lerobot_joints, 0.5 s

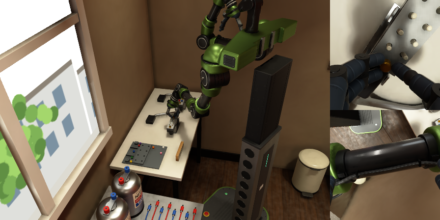R joints -5 79 126 -4 115 2, 275 -198 1626, 0 0 -100, 100 0 0, 126, tips 0 -75 146, 12 74 147, -12 74 147. L joints -28 24 65 -38 -87 -91, 579 24 956, -2 -3 -100, 52 86 -3, 10, tips 0 18 145, 12 -9 146, -12 -10 146. Torso joints 815. Base. Camera -663 1274 2261, 60 -56 -58, -71 -70 -5
{"right_j1.pos": -5.2, "right_j2.pos": 79.2, "right_j3.pos": 126.2, "right_j4.pos": -3.7, "right_j5.pos": 114.6, "right_j6.pos": 2.5, "right_grip.pos": 100, "right_thumb_x.pos": 0.0, "right_thumb_y.pos": -74.8, "right_thumb_z.pos": 145.6, "right_index_x.pos": 11.5, "right_index_y.pos": 73.6, "right_index_z.pos": 146.7, "right_middle_x.pos": -11.5, "right_middle_y.pos": 73.6, "right_middle_z.pos": 146.7, "left_j1.pos": -28.3, "left_j2.pos": 23.6, "left_j3.pos": 65.0, "left_j4.pos": -38.1, "left_j5.pos": -87.1, "left_j6.pos": -91.3, "left_grip.pos": 8, "left_thumb_x.pos": 0.0, "left_thumb_y.pos": 17.7, "left_thumb_z.pos": 144.7, "left_index_x.pos": 11.5, "left_index_y.pos": -8.9, "left_index_z.pos": 145.8, "left_middle_x.pos": -11.5, "left_middle_y.pos": -9.7, "left_middle_z.pos": 146.3, "t1.pos": 815.3, "forward.pos": 0.0, "left.pos": 0.0, "turn_left.pos": 0.0}

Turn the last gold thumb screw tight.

{"right_j1.pos": -5.3, "right_j2.pos": 79.3, "right_j3.pos": 126.3, "right_j4.pos": -3.7, "right_j5.pos": 114.5, "right_j6.pos": 2.5, "right_grip.pos": 100, "right_thumb_x.pos": 0.0, "right_thumb_y.pos": -74.8, "right_thumb_z.pos": 145.6, "right_index_x.pos": 11.5, "right_index_y.pos": 73.6, "right_index_z.pos": 146.8, "right_middle_x.pos": -11.5, "right_middle_y.pos": 73.6, "right_middle_z.pos": 146.8, "left_j1.pos": -25.5, "left_j2.pos": 36.7, "left_j3.pos": 43.0, "left_j4.pos": -22.8, "left_j5.pos": -110.7, "left_j6.pos": -38.1, "left_grip.pos": 4, "left_thumb_x.pos": 0.0, "left_thumb_y.pos": 14.2, "left_thumb_z.pos": 144.4, "left_index_x.pos": 11.5, "left_index_y.pos": -6.7, "left_index_z.pos": 145.8, "left_middle_x.pos": -11.5, "left_middle_y.pos": -7.1, "left_middle_z.pos": 146.2, "t1.pos": 815.2, "forward.pos": 0.1, "left.pos": 0.2, "turn_left.pos": 0.0}
